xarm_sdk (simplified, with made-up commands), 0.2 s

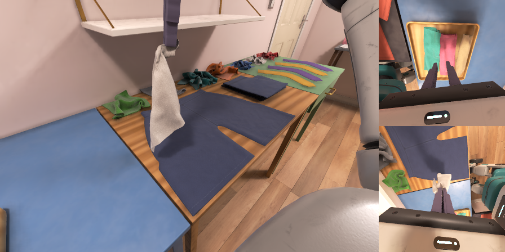R 478 -234 342, 4 13 -99, -96 26 0, 3. L 363 406 171, 6 -20 -98, 96 29 0, 28. Base. Head -35 38. Camera 141 -50 403, 65 -45 -61, -57 -82 0
right.set_servo_cartesian([477.5, -233.9, 342.0, -180.0, 7.9, -105.3])
right.set_gripper_position(19)
left.set_servo_cartesian([363.5, 405.6, 170.7, -179.8, 11.8, 106.8])
left.set_gripper_position(185)
base.move(0.0, 0.0, 0.0)
head.move(-35.0, 37.9)

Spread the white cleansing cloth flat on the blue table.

right.set_servo_cartesian([481.9, -188.3, 346.2, -180.1, 8.8, -99.1])
right.set_gripper_position(23)
left.set_servo_cartesian([363.2, 405.5, 170.9, -179.7, 11.9, 106.8])
head.move(-34.9, 38.0)
